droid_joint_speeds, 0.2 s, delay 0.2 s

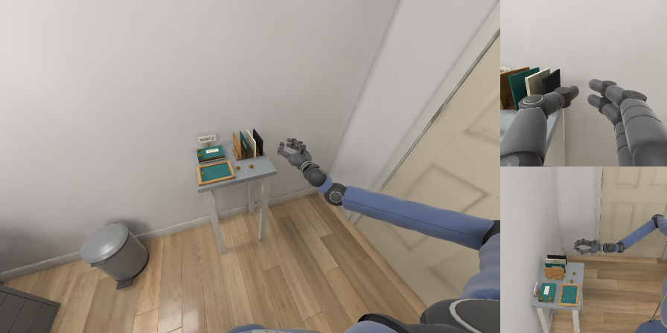R joints 35 64 -61 123 30 -34 142, 843 -299 114, 98 19 0, 19 -98 1, 16, tips 0 -20 176, 15 18 178, -15 18 178. Torso joints 564. Base. Camera 138 -19 589, 76 -10 -65, -13 -99 0

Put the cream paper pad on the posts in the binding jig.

[0.01, -0.31, -0.09, -0.04, 0.20, -0.09, -0.32, 0.89, 0.000, 0.000, 0.000, 0.000, 0.000, 0.000, 0.000, 0.000, 0.000, 0.001, 0.000, 0.000, 0.00]
